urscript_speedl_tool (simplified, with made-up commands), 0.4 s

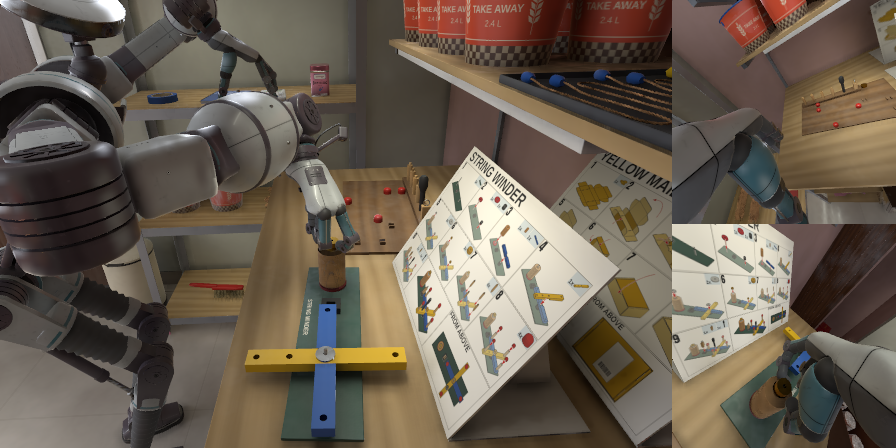R -26 406 670, 1 100 1, 32 0 -95, 9, tips 10 36 133, 41 77 135, 9 55 88. L -248 203 1147, 0 100 0, -91 0 -41, 119, tips 21 14 152, 30 -130 154, 6 -130 154. Camera 1406, -1 47 88, 100 2 0

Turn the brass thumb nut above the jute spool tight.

right: speedl(in_tool([0.000, 0.001, 0.000, 0.00, 0.00, 0.00]), a=5)
right: rq_move(246)
right: set_thumb([-0.001, 0.013, 0.000])
right: set_index([-0.001, -0.011, 0.000])
right: set_middle([0.000, 0.000, 0.000])
left: speedl(in_tool([0.001, 0.000, 0.000, 0.00, 0.00, 0.00]), a=5)
left: rq_move(0)
left: set_thumb([0.000, 0.000, 0.000])
left: set_index([0.000, 0.000, 0.000])
left: set_middle([0.000, 0.000, 0.000])
